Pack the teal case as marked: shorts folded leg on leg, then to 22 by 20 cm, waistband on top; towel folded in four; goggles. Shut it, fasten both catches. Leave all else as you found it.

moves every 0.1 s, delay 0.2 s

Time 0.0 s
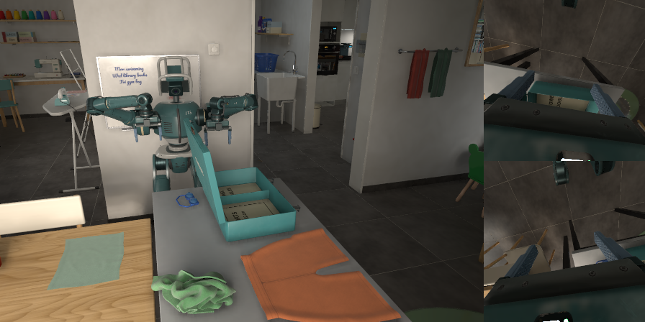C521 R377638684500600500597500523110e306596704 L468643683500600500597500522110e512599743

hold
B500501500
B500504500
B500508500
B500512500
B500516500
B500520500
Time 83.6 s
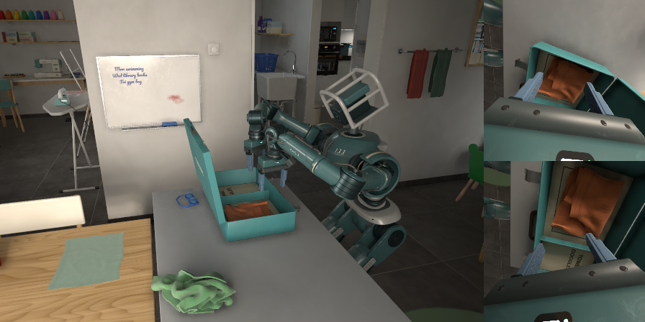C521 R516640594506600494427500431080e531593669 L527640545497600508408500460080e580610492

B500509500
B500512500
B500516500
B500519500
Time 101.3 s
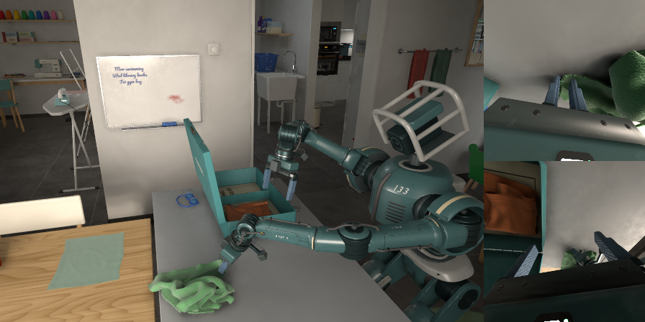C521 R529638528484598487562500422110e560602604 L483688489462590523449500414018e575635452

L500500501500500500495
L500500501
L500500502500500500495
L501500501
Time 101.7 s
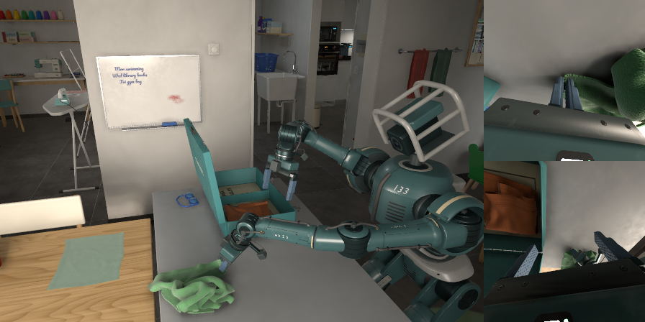C521 R529638528484598487562500422110e560602604 L483688490462590523449500414006e575635453

hold
hold
hold
hold
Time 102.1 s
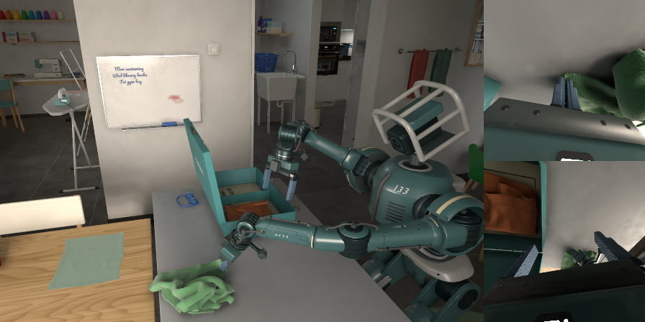C521 R529638528484598487562500422110e560602604 L483688490462590523449500414003e575635452

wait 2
L506495501499500499500
L513489502
L517486502499500498500e501487479
L518487502499500497500
L520488502498500497500
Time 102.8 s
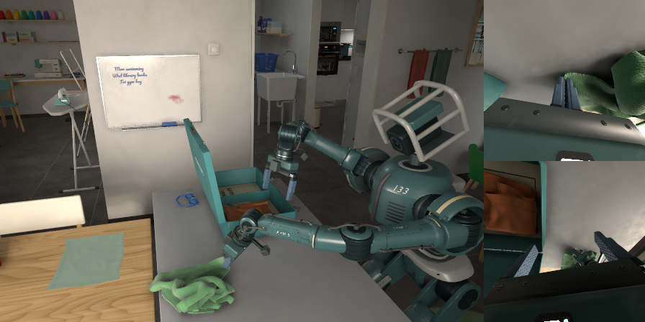C521 R529638528484598487562500422110e560602604 L487685490463590522449500414003e575634448

L523489501498500497500
L527490501498499496500
L530490500498498495500
L533491499497498495500
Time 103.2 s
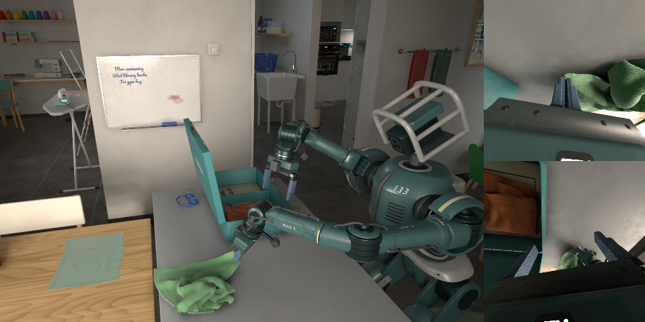C521 R529638528484598487562500422110e560602604 L496680491467592519449500414003e576629440

L536491498497497495500
L538492498497497495500e508488481
L538493497498497494500e508487483
L538494496498497494500
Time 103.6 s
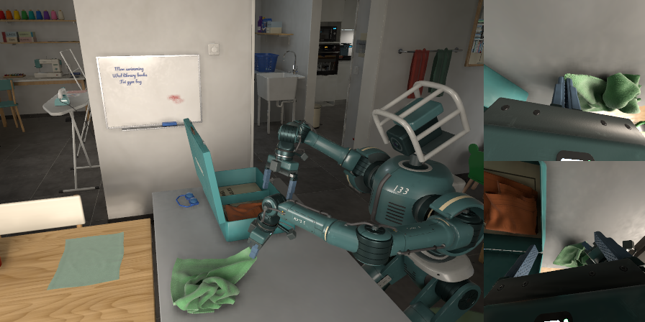C521 R529638528484598487562500422110e560602604 L510676491472595514453499412003e579624432

L538494496498497495500
L537494496498497496500
L535495495498497496500
L533496494499497496500
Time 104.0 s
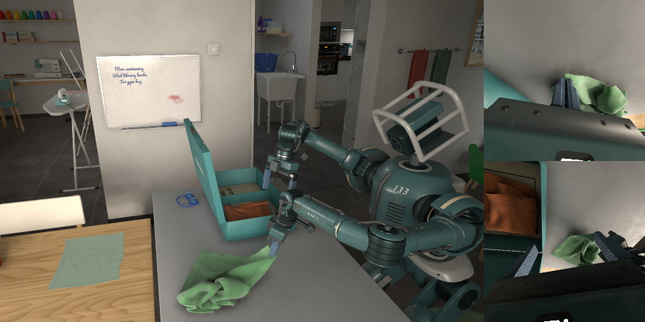C521 R529638528484598487562500422110e560602604 L526673489478597510456500410003e583620424

L532496494499498496500
L530497494499498497500
L527497494499498497500e508493490
L525498494499498497500
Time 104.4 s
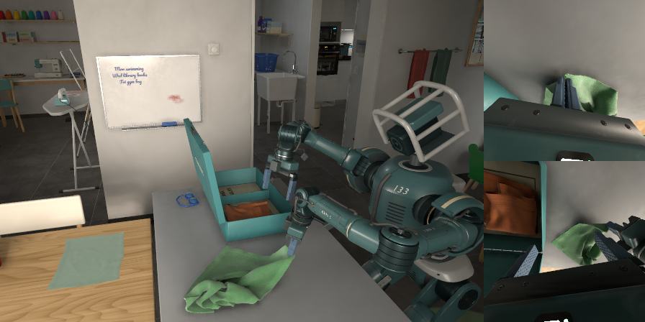C521 R529638528484598487562500422110e560602604 L542671486483598507460500408003e588618416

L523499494499498498500
R500500500 L522499494499498498500
L520499495499498498500
L512500497
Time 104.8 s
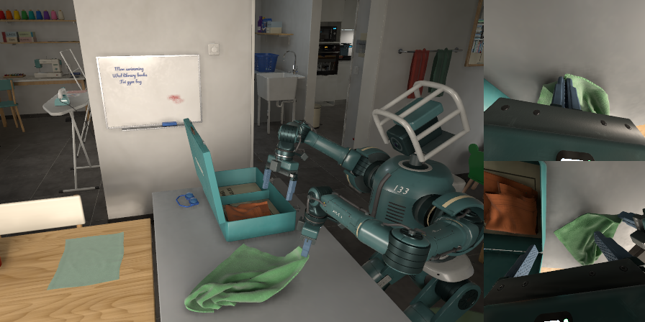C521 R529638528484598487562500422110e560602604 L551671484485599506462500408003e591616413

L504500499
hold
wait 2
R499500499500504500495
R497501499499508501490
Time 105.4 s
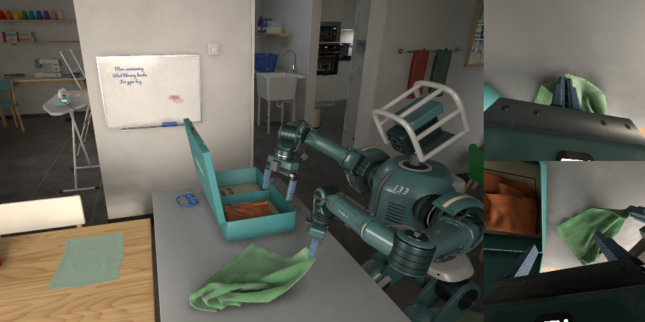C521 R529638528484598487562500422110e560602604 L555670483487599505463500407003e592616411

R496503498499510501500
R496504499499510501495
R496504498499511501500
R495505498499511501494
